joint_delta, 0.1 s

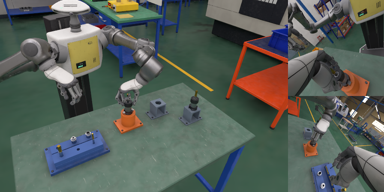R joints 49 84 -12 125 92 -85 31, 548 -351 252, -1 0 -100, 92 39 -1, 30, tips 15 28 134, 25 74 135, 7 74 135, -11 74 131. L joints 94 15 -54 54 118 -98 -73, 640 -109 151, 0 -1 -100, 73 69 0, 37, tips 14 -22 134, 27 -76 136, 7 -77 136, -10 -44 63. Torso joints 602. Base. Camera 1234 -667 774, -54 61 -58, 73 68 4

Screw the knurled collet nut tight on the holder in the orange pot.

R500500500500500500500501t500500499i500500500m500500500r500500500 L503496499493499494498501t500500500i500501499m501499500r500500500 B500500500
